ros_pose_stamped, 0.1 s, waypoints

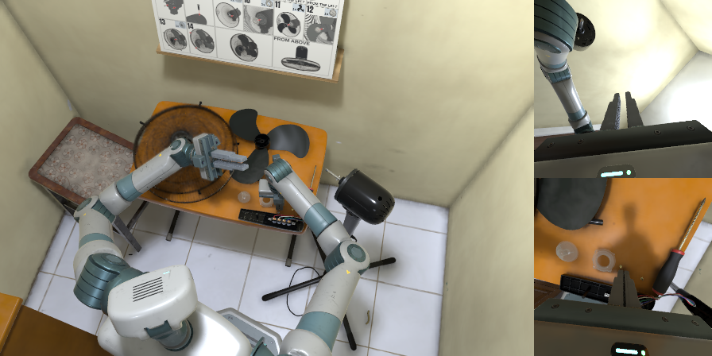R 605 64 673, 0 -1 -100, 43 -90 0, 1. L 523 133 1075, 0 -87 50, 50 43 75, 13. Base. Camera 29 -257 2259, 37 23 -90, 48 -88 -3
right_pose: {position: {x: 0.6054, y: 0.0638, z: 0.6735}, orientation: {x: 0.976, y: 0.218, z: -0.002, w: 0.002}}
right_gripper: {position: 0.0014}
left_pose: {position: {x: 0.5228, y: 0.1335, z: 1.0754}, orientation: {x: 0.483, y: 0.128, z: -0.223, w: 0.837}}
left_gripper: {position: 0.0130}
base: {forward: 0.0000, left: 0.0000, turn_left: 0.000}

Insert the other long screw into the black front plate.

right_pose: {position: {x: 0.6054, y: 0.0650, z: 0.6983}, orientation: {x: 0.976, y: 0.220, z: 0.003, w: -0.001}}
right_gripper: {position: 0.0037}
left_pose: {position: {x: 0.5228, y: 0.1334, z: 1.0754}, orientation: {x: 0.485, y: 0.127, z: -0.222, w: 0.836}}
base: {forward: 0.0003, left: 0.0003, turn_left: 0.000}
